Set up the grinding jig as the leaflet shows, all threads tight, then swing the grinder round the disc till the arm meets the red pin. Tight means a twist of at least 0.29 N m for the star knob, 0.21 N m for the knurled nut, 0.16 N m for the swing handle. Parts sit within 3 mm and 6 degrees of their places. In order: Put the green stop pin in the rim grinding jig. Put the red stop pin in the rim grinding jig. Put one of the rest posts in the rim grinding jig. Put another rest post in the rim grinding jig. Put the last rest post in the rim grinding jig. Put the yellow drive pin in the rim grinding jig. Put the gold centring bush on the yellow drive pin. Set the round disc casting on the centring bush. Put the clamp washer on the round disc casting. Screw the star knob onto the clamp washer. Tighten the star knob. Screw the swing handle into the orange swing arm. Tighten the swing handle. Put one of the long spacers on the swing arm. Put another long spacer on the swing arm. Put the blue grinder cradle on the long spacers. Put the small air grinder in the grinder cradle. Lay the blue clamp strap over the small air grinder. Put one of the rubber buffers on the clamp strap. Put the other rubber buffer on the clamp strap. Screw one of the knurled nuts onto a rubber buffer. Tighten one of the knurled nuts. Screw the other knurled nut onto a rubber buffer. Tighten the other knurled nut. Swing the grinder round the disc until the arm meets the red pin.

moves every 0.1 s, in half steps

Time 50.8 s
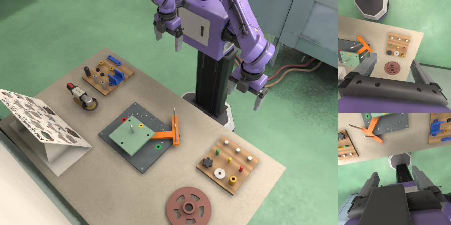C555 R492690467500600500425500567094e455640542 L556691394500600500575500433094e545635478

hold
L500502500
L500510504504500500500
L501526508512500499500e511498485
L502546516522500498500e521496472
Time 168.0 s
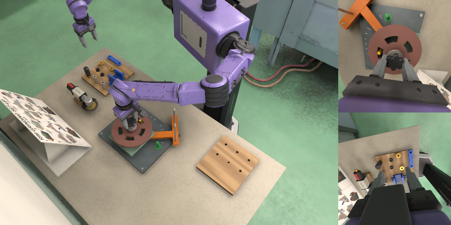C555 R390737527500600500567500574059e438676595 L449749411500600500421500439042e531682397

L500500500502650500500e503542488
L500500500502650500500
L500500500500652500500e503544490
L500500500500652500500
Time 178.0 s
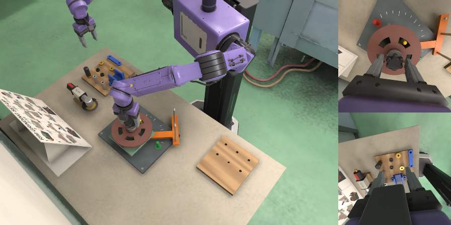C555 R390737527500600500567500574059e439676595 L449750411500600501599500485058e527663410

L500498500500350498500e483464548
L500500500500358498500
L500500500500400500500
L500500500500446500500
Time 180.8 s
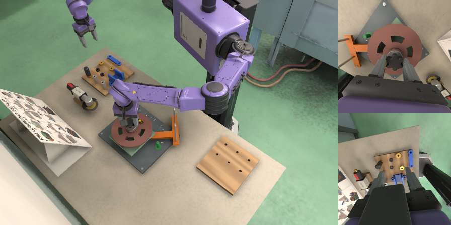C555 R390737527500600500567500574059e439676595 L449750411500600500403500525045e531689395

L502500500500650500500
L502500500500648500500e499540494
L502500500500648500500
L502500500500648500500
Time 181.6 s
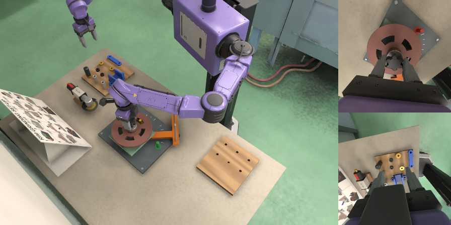C555 R390738527500600500567500574059e439676595 L449750411500600500531500595045e531701394

L502500500500554500500
hold
hold
hold
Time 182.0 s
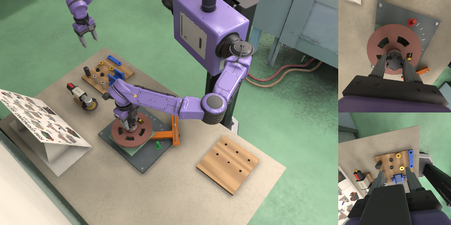C555 R390737527500600500567500574059e439676595 L449750411500600500561500579045e531703394

L502500498500452500513
L502500498500406500500e502478500
L502500500500368500500
L500500502500358500500e504474500
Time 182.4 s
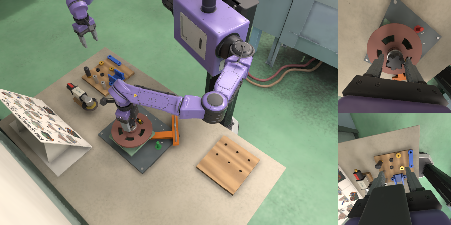C555 R391738527500600500567500574059e439677595 L449750411500600500525500597058e531700394

L500498502500358500500
L500498500500358500500
L500500500500358500500e500464504
L500500500500356500500
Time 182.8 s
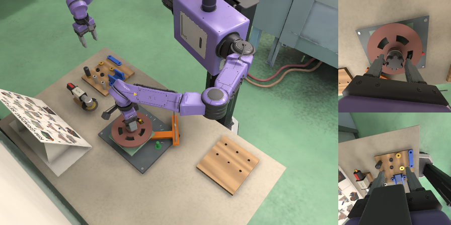C555 R390738527500600500567500574059e439676595 L449750411500600500445500583058e532694394

L500500500500356500500e499468506
L500498500500358500500
L500498500500358500500e501470506
L500498500500358500500
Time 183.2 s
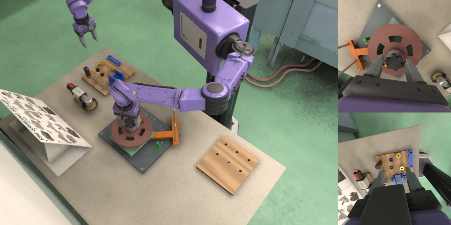C555 R390737527500600500567500574059e439676595 L449750411500600500401500515058e532688396

L500500500500358500500
L500500500500358500500e497464512
L500500500502358500500
L500500500502358500500
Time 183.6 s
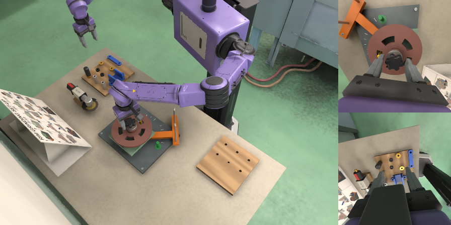C555 R390738527500600500567500574059e439676595 L449750411500600500423500436058e531682397

L500500500502358500500e496462517
L500498500500358498500
L502498500500356498500e494464519
L500498500500356498500
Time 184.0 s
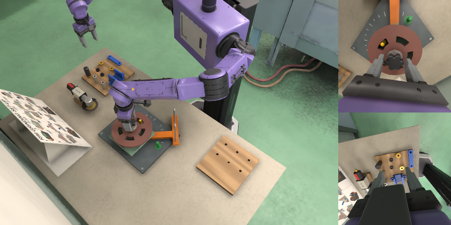C555 R390737527500600500567500574059e439676595 L449750411500600500495500400058e530675401

L500500500500358500500e494464523
L500500500500358500500
L500500500500358500500e491462529
L500498500500358500500
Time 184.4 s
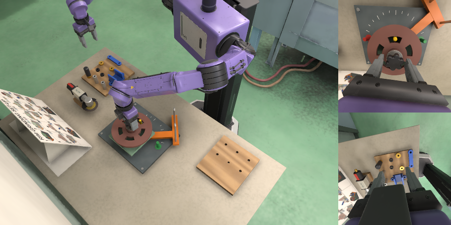C555 R390737527500600500567500574059e439676595 L449750411500600500571500430058e529669405

L500498500500358500500e489462533
L502498500500366500500
L502500500500404500500
L502500500500448500500
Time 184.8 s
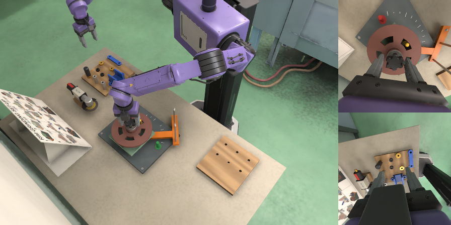C555 R390737527500600500567500574059e439676595 L449750411500600500600500500058e527662411

L500500500
hold
hold
L500500500500548500460e506516483
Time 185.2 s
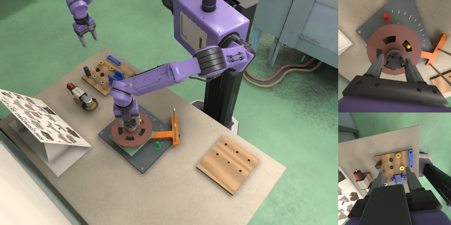C555 R390737527500600500567500574059e439676595 L449750411500600500600500507058e526662412

L500500502500596500460
L500500500500634500460e514540460
L500500500500644500490
L500500500500646500490e512544463
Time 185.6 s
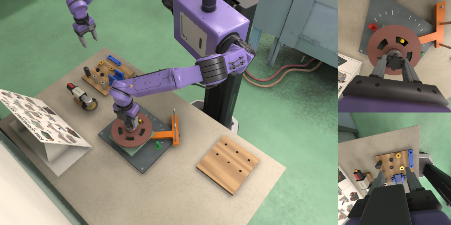C555 R390737527500600500567500574059e439676595 L449750411500600500585500447043e528667407

L500500500500646500490
L500500500502644500500e511546467
L500500500502644500500
L500500500502644502500
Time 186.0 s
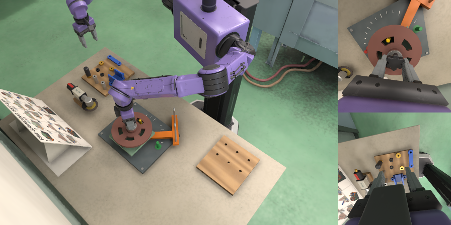C555 R390737527500600500567500574059e439676595 L449750411501600500516500401043e530674401

L500500500502646502500e508542477
L500500500502646502500
L500500500500644500500e504544482
L500500500500644500500
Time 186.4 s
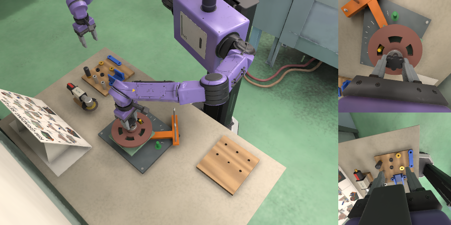C555 R390737527500600500567500574059e439676595 L449750411500600501436500423043e531681398

L500500500500644500500e503544486
L500500500500646500500
L500500500500646500500
L500500500500646502500e505538489
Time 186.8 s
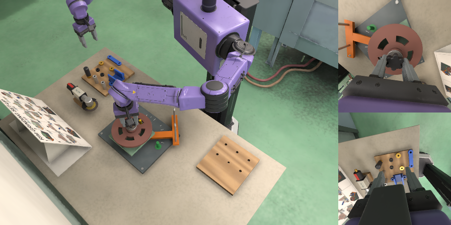C555 R390737527500600500567500574059e439676595 L449750411500600500400500497043e531687396

L500500500500644502500
L500500500500644502500
L502500500500644502500e499534494
L502500500500646502500
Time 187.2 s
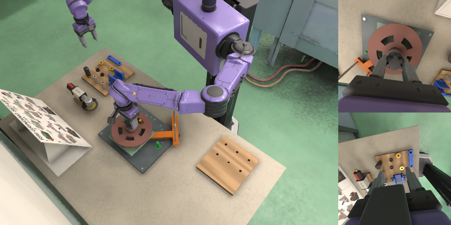C555 R390737527500600500567500574059e439676595 L449750411500600500431500573043e531693395

L502500500500646500500e500540496
L502500500500646500500
L502500500502644500500
L502500500502644500500e500536498
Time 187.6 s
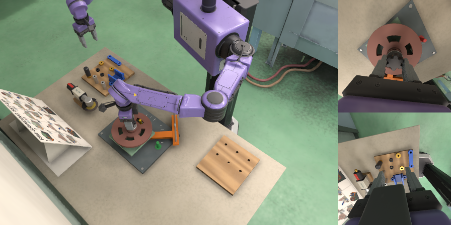C555 R390738527500600500567500574059e439676595 L449750411500600500499500600043e531699394

L502500500502638500500
L502500500500598500500
L502500500500552500500
hold
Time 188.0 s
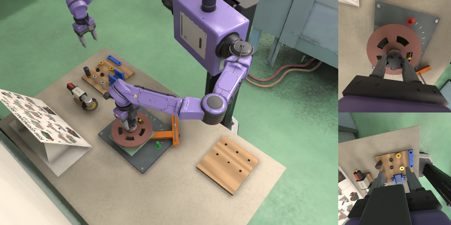C555 R390738527500600500567500574059e439676595 L449750411500600500567500575043e531703394

hold
hold
L502500500500452500515e498496500
L502500500500402500500
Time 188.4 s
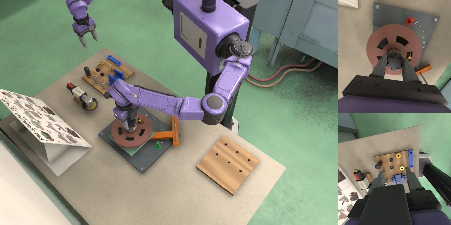C555 R390738527500600500567500574059e439676595 L449750411500600500564500576043e531703394

L502500500500362500500
L500500500500352500500e504466500
L498500500500350500500
L498500500500350500500
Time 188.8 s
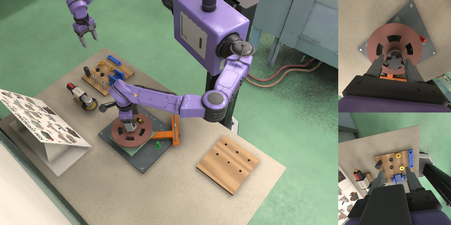C555 R390737527500600500567500574059e439676595 L449750411500600500488500599058e532698394

L500498500500350500500e498462504
L500498500500350500500
L502500500500350500500e502470504
L500500500500350500500
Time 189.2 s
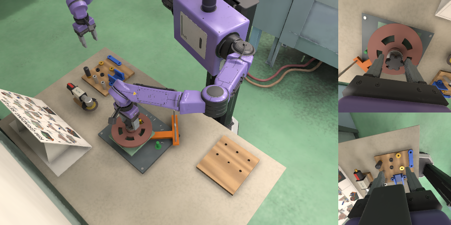C555 R390737527500600500567500574059e439676595 L449750411500600500416500554058e531691395

L500500500500350500500
L500498500500350500500e499466508
L500498500500350500500
L500498502502350500500
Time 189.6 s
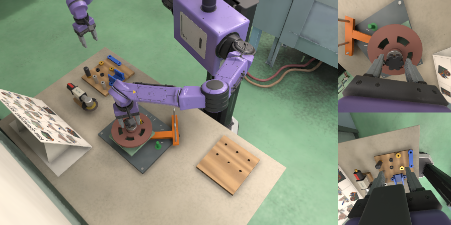C555 R390737527500600500567500574059e439676595 L449750411500600500405500469058e531685396

L500500500502350500500e495460515
L500500500500350500500
L500500500500350498500e492462519
L500498500500352498500
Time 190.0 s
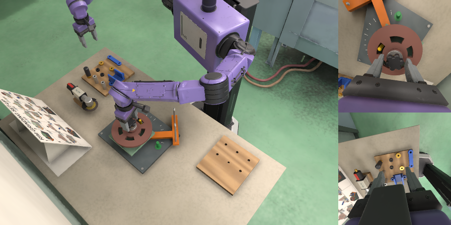C555 R390737527500600500567500574059e439676595 L449750411500600500463500407058e531678399

L502498500500350500500e494462521
L500498500500350500500
L502500500500350500500e492462525
L500500500502350500500
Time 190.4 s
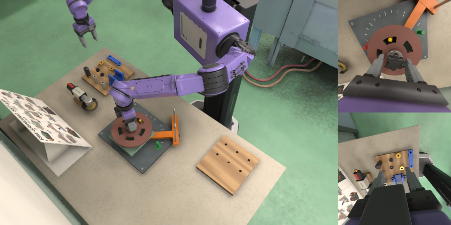C555 R390737527500600500567500574059e439676595 L449750411500600500548500412058e529671403

L500500500500352500500e489460531
L500498500500358500500
L500498500500400500500
L500498500500446500500
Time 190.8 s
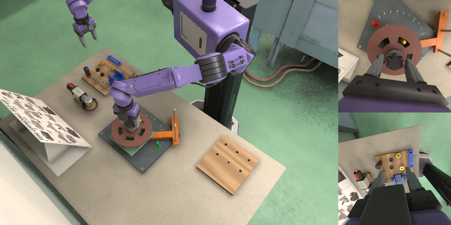C555 R390737527500600500567500574059e439676595 L449750411500600500597500475058e527665409

hold
hold
hold
L502500500500502500460
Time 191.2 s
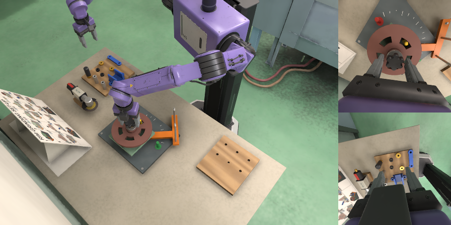C555 R390737527500600500567500574059e439676595 L449750411500600500598500482058e527664410

L502500500500500500460
L500500500500500500460
L500500500500500500490
L500500500500508500490
L500500500500546500490e506518483
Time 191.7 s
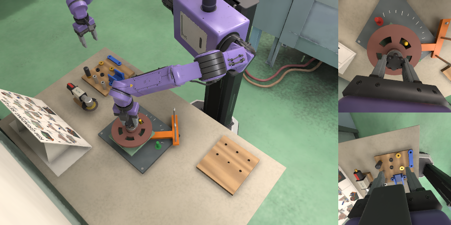C555 R390737527500600500567500574059e439676595 L449750411500600500598500481043e527664409

L500500500500592500500
L500500500500628500500
L500500500500640500500e511542467
L500500500500642500500
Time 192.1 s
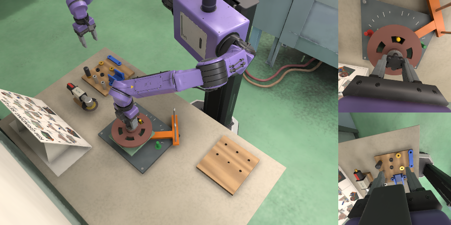C555 R390737527500600500567500574059e439676595 L449750411500600500569500428043e529669405

L502500500500642500500
L502500500500644500500e509542473
L502500500500644500500
L502500500500644500500e508546475
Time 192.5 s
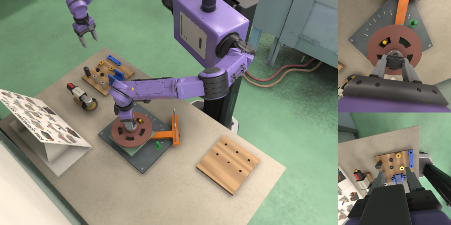C555 R390737527500600500567500574059e439676595 L449750411500600500503500400043e530676400

L502500500500642500500
L502500500502642500500
L502500500502642500500e505538485
L502500500502644500500
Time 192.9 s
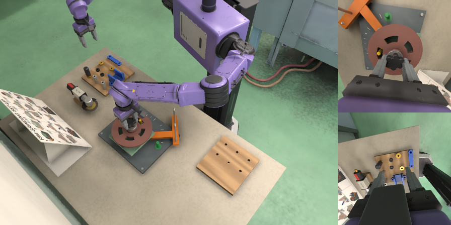C555 R390737527500600500567500574059e439676595 L449750411500600500421500438043e531682397

L502500500500644500500e503540488
L502500500500644500500
L502500498500644500500e501540490
L500500498500644502500
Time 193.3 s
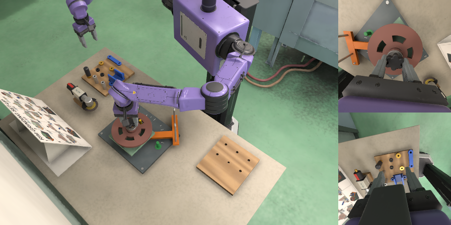C555 R390738527500600500567500574059e439676595 L449750411500600500400500507043e531689395

L500500498500638502500
L500500498500600502500e500524496
L500500498500556502500
hold
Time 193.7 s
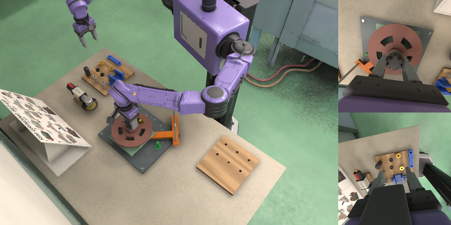C555 R390738527500600500567500574059e439676595 L449750411500600500428500570044e532693395

L502500502500510500500
hold
L502500502500506500515
hold
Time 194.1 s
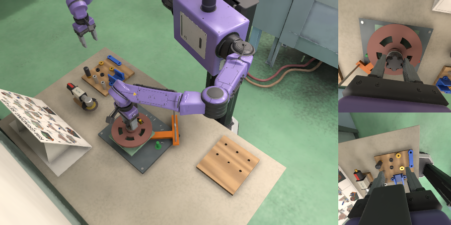C555 R390737527500600500567500574059e439676595 L449750411500600500430500572059e532693395

hold
hold
L500498500
L500480500
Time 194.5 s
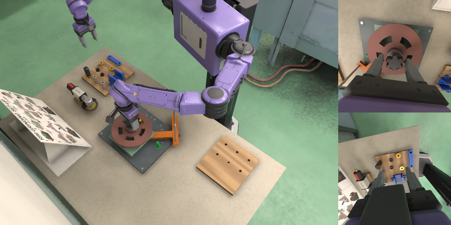C555 R390737527500600500567500574059e439676595 L449750411500600500431500573059e532693395

L508460497
L536448480500502500500
L571452463500506500500e568484473
L607462443500508500500e605496462
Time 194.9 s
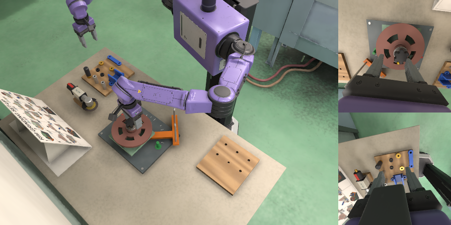C555 R390738527500600500567500574059e439676595 L456742407500600500433500574059e537690393

L628472431500510500500e629508461
L639482424500508498500
L641486424502510498500
L641490424502508498500
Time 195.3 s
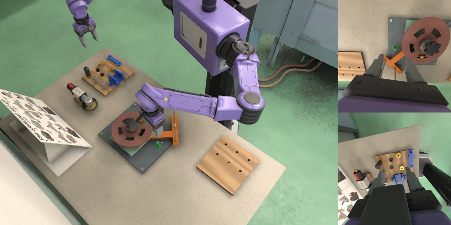C555 R391737526500600500567500574059e439676595 L476739397499600500436499577059e559691387

L641492426502510498500
L641494426500510498500
L641496426500510498500
L639496426500508498500
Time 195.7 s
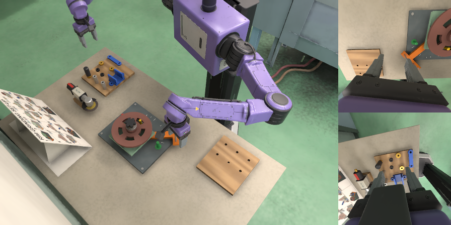C555 R390737527500600500567500574059e439676595 L502738382499600500441499581059e582695389

L632498431500508496500
L611498441500508496500
L586500455
L555500470500504498500
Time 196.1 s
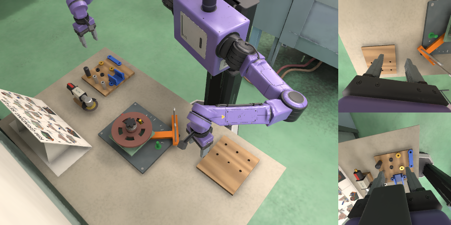C555 R391737527500600500567500574059e439676595 L520738373500600500445500583059e598700394

L532500481
L515500490
hold
hold
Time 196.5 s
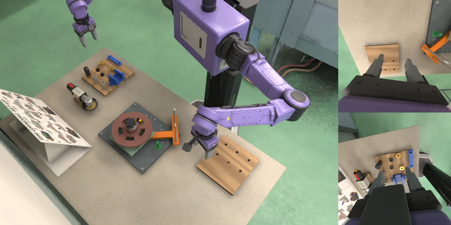C555 R390737527500600500567500574059e439676595 L523738371500600500445500584059e601702395

hold
B500500501
B498500508
B493500523
L504500500 B488500540
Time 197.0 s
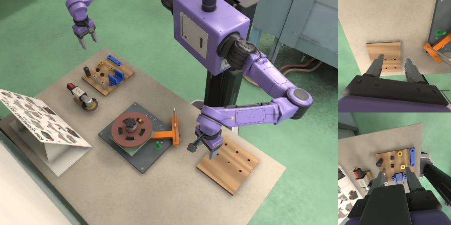C555 R391738522501600500564500577059e438676593 L529738371501600500442500582059e604702397

R504496498 B484499555
R506496497 B481499566
R504498496 L504498500 B478499573
B477498575
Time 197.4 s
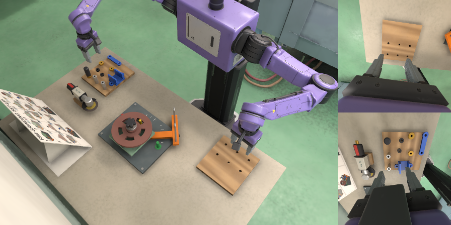C555 R400737497500600500549500587059e432676578 L564738375500600500428500570059e631702414

R500500500500498500500 L502498502 B477498575
B479499569
L500500502 B482499558
L496500500 B487499546
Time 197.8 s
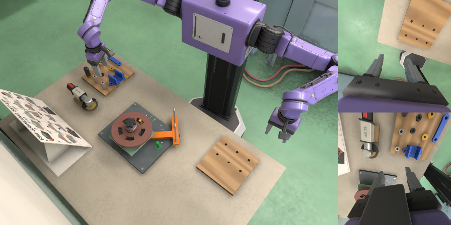C555 R414737476500600500531500595059e430676560 L597738387500600500417500555059e656702438

R496502502 B491500532
R496502502500502500500 L494500499 B496500515
R496502502 B499500514
B501500526
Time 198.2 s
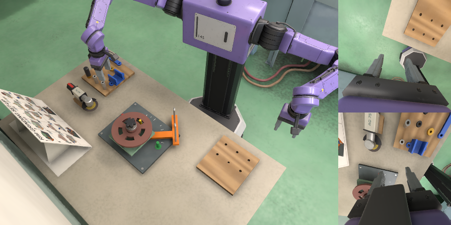C555 R417737471500600500527500596059e430676554 L604737390500600500414500551059e663702446

B500500540
B500500540
B500500527
hold
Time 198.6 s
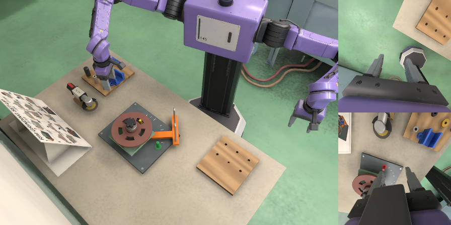C555 R425737457500600500517500598059e429676541 L619738395500600500409500542059e671702456

R494502503 L494498501
hold
hold
R502498500
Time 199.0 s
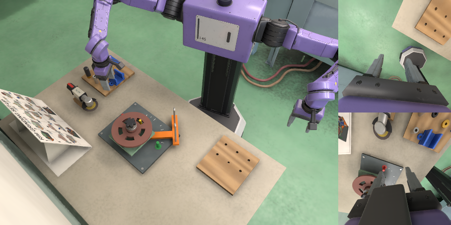C555 R423738457500600500518500598059e429676541 L617737395500600500409500542059e671702456

hold
hold
hold
R482496520500500500477
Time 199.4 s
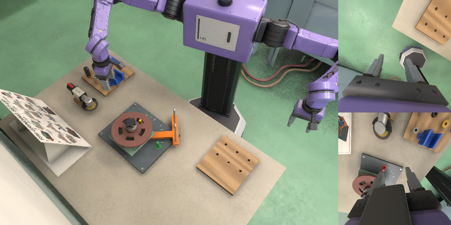C555 R423737457500600500518500598059e429676541 L617738395500600500409500543059e671702456

R464492542
R437498574500502500500
R415514601
R401532616
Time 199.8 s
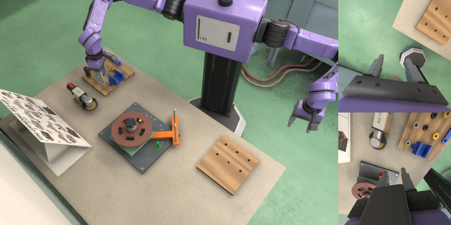C555 R415737467500600499518501598036e427680550 L618738394500600500409500543059e671702456

R395544623500502500500
R395552623
R397556621502502500500
R399562618e514610561 Le500502500
